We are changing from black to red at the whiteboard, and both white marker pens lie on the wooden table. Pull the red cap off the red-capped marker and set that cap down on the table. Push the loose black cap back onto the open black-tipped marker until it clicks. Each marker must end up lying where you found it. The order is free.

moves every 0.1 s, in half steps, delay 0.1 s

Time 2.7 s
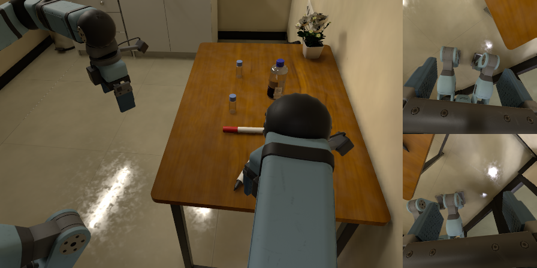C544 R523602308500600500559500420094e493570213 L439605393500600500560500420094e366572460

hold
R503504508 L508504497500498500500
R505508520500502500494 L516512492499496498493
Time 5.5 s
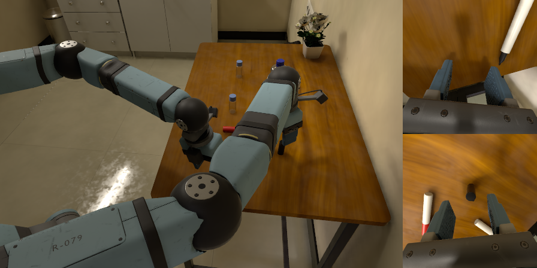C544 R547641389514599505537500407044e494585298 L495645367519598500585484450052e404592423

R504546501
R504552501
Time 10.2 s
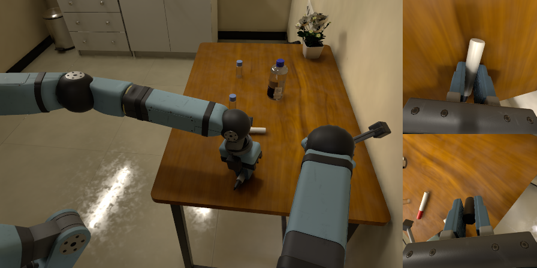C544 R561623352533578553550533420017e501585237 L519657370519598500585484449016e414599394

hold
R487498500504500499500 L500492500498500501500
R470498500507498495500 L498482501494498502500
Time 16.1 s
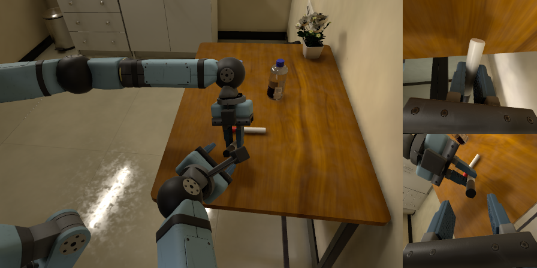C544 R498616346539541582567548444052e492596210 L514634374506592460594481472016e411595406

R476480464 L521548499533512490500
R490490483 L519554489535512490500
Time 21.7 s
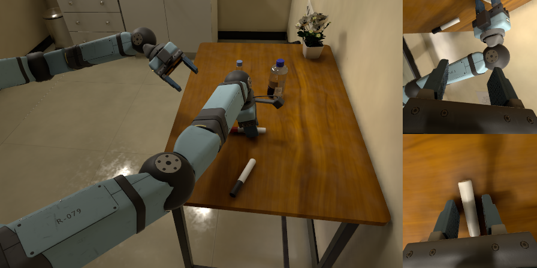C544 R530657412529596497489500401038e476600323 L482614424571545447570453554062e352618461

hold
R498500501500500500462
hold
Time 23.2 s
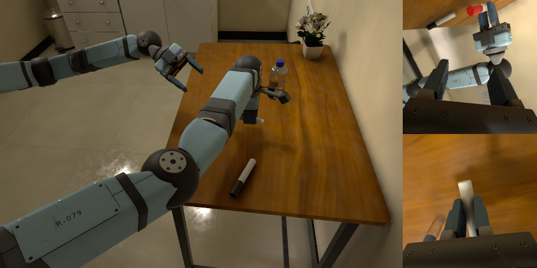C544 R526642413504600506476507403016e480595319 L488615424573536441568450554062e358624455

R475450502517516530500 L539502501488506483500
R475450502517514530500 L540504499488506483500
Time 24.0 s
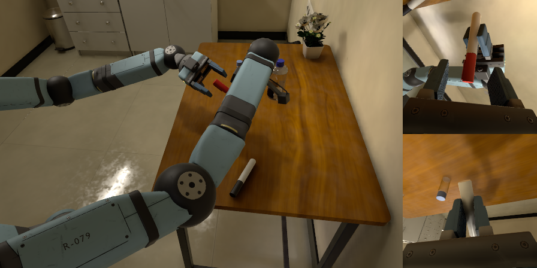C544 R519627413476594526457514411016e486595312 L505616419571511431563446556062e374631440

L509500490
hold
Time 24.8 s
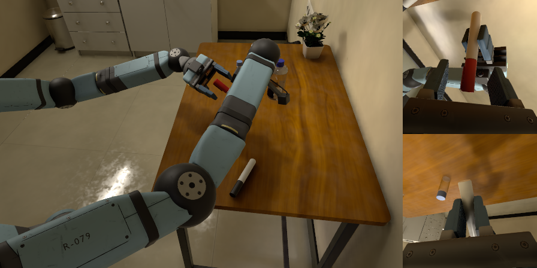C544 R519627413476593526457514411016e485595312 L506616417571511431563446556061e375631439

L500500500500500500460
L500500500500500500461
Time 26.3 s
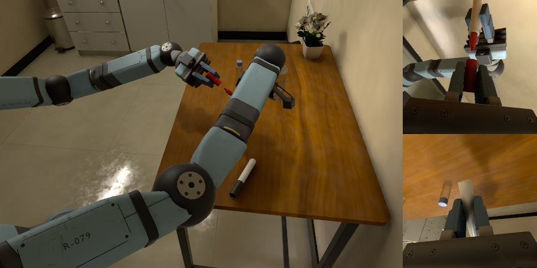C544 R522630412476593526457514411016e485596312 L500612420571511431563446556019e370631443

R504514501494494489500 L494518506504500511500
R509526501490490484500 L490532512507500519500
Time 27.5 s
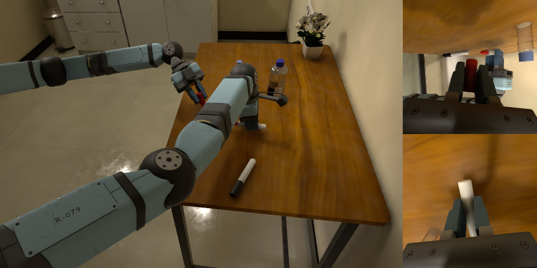C544 R530654412525597498487501401016e476599323 L489641431546566440586484548019e368616452

R503516501 L486552514511500532500
R500508500 L490546508511500524500e519486493
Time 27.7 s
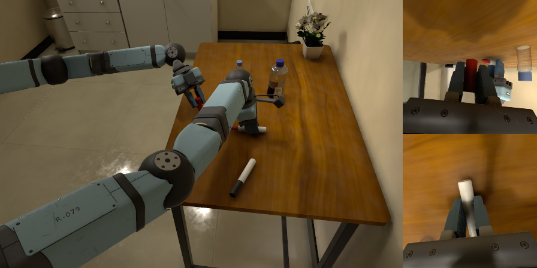C544 R531656412529596497489500401016e476600324 L487647433537574443588493547019e371615451

R499504498500500500500 L495534504508500516500
L497520503
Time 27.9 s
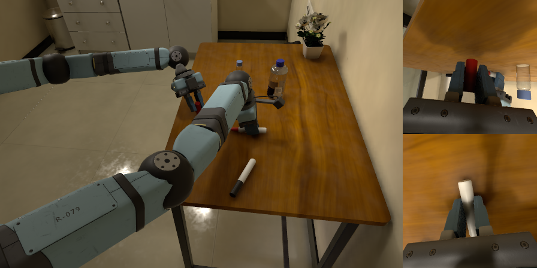C544 R530656413529596497489500401016e476600323 L486652434530579446588498547019e372614451

R500502500 L500512500
hold
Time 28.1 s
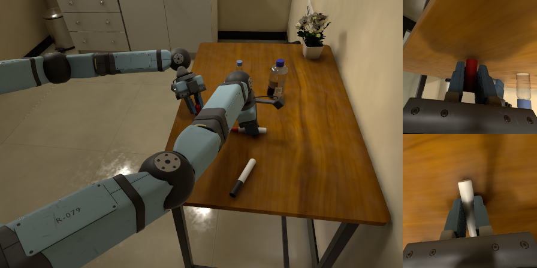C544 R530656412529596497489500401016e476600323 L486653434529580447588500547019e373614451

hold
hold
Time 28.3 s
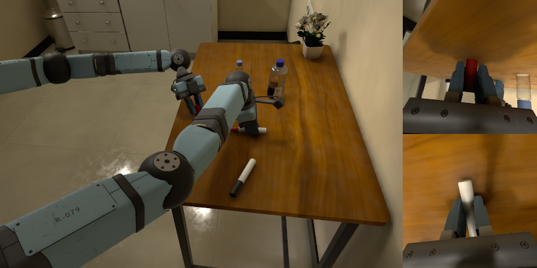C544 R530656412529596497489500401016e476600323 L486653434529580447588500547019e373614450

L500502500
hold
hold
hold
L500500500
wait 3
R500502500499500498515 L500500500500500500525
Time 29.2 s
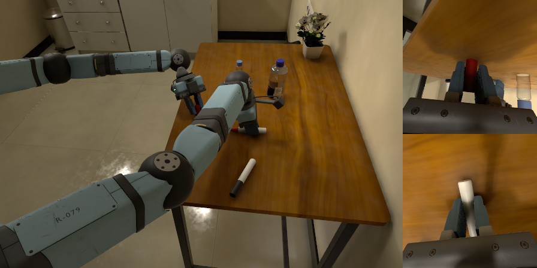C544 R530656412529596497489500401016e476600323 L486653434529580447588500547019e372614451

hold
R500502500500500500500
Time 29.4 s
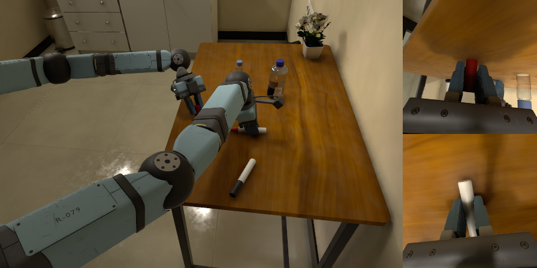C544 R530657412530595496489500401031e476600323 L486653434529580447588500547044e372614451

hold
hold
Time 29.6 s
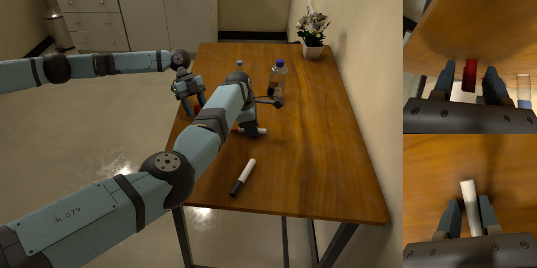C544 R530657412529596497489500401031e476600323 L486653434529580447588500547044e372614451

R500492500 L502494499
R500478500500500500511 L502480499500500500506
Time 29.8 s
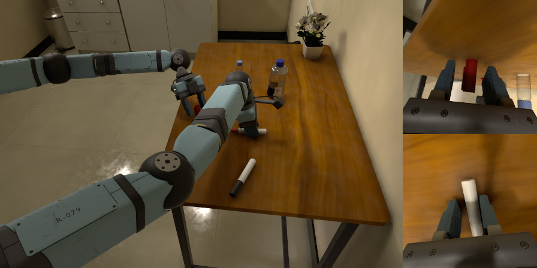C544 R530655412529596496489500401041e476600323 L486652434529580447588500547050e373614451

R502452499 L500454500
R502424499500500500513 L500426500500500500510
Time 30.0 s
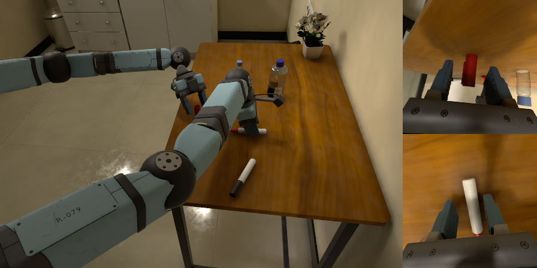C544 R531649412529596497489500401052e478597322 L486646434529580447588500547059e372612451

R500408500 L500408500
R498404501500500500505 L499404498e507452513
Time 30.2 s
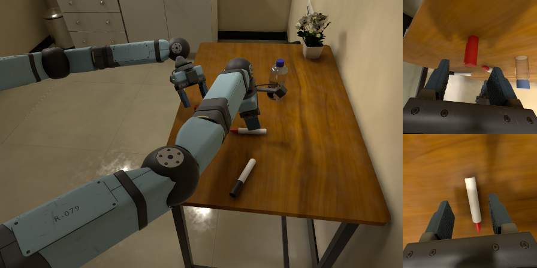C544 R530639412529596497489500401060e479592321 L486636434529580447588500547060e373608453

R500420500 L500420500
R502446499 L500444500
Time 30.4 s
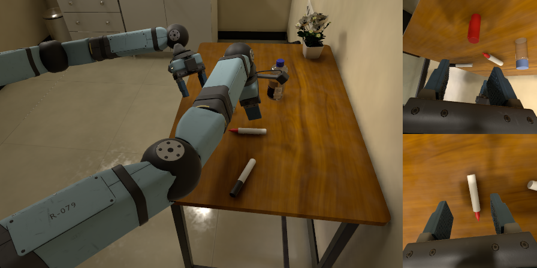C544 R530632412530595497489500401060e480588321 L486629434529580447588500547060e373603454

R500472500 L500470500
R500490500
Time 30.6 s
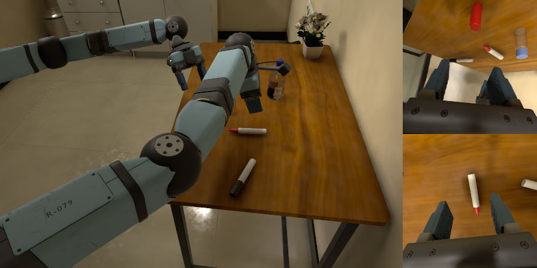C544 R530628412529596497489500401060e480586321 L486625434529580447588500547060e373601454

hold
hold
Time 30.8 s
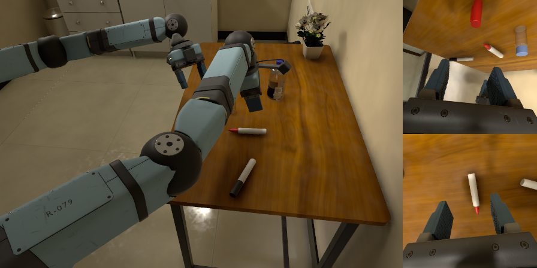C544 R530628412529596497489500401060e480586321 L486625434529580447588500547060e373601454

hold
hold
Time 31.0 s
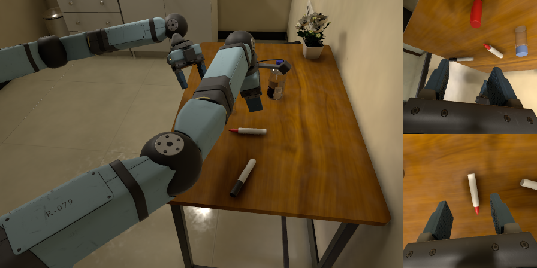C544 R530628412529596497489500401060e480586321 L486625434529580447588500547060e373601454

hold
hold
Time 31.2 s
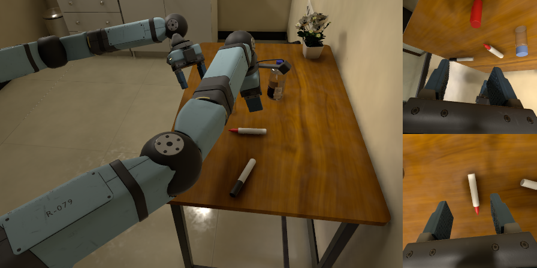C544 R530628412529596497489500401060e480586321 L486625434529580447588500547060e373601454

hold
hold
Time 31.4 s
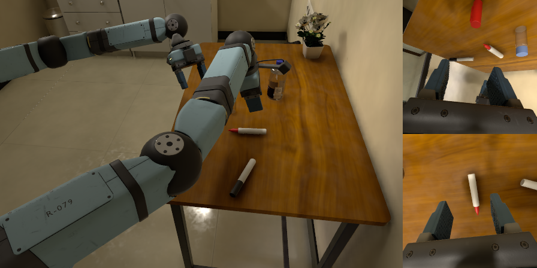C544 R530628412529596497489500401060e480586321 L486625434529580447588500547060e373601454

done
